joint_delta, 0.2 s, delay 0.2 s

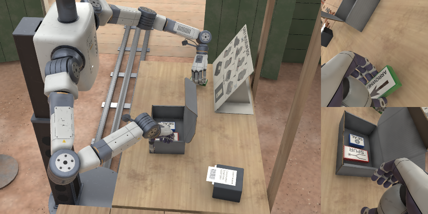R joints 16 66 -34 124 74 -56 -21, 405 -221 952, 0 -1 -100, 47 88 -1, 55, tips 15 11 124, 21 82 126, 4 82 125, -13 82 122, -27 84 109. L joints 56 42 -69 42 114 -79 -124, 578 361 844, 16 -5 -99, 31 95 0, 41, tips 16 -17 124, 21 -73 125, 4 -73 125, -12 -71 121, -28 -69 109. Torso joints 795. Base. Camera 485 -1335 2134, -5 75 -66, 100 6 0

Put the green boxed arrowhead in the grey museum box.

R500500500500500500500499t500500500i500501500m500500500r500500500l500500500 L482643519838484576730486t500488498i500507499m500503500r499502499l500500500 B500500500
